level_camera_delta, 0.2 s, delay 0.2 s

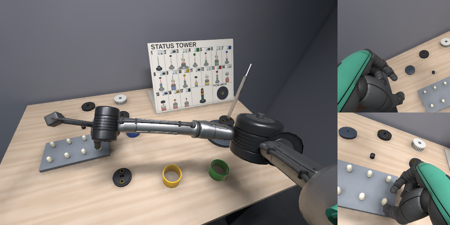R -205 430 322, -30 95 -5, -15 0 99, 12, tips 15 28 125, 16 66 125, 6 43 74, -10 40 66, -22 39 60. L -420 159 261, 27 96 10, 33 1 -95, 13, tips 15 -27 125, 15 -66 126, 6 -43 75, -10 -41 66, -21 -39 59. Base. Head -19 33. Camera 1258, 4 67 74, 100 -6 0

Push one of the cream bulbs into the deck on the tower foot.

R495530501500500500494t500506500i500496501m500500500r500500500l500500500 L500500500500500500499t500500500i500500500m500500500r500500500l500500500
